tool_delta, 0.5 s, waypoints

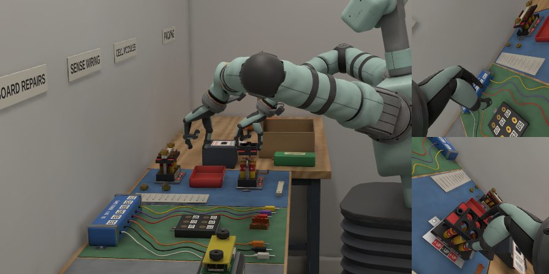R 121 470 2050, 0 100 0, -99 0 12, 33, tips 13 8 104, 14 71 106, 5 38 53. L -29 387 1714, 0 100 0, 92 0 -38, 16, tips 12 -19 104, 13 -59 105, 5 -36 62. Base. Camera 588, 0 21 98, 100 2 0

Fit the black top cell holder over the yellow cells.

R501499506499499504485t501518497i501482498m500500500 L500500500500500500501t500499500i500501500m500500500 B500500500
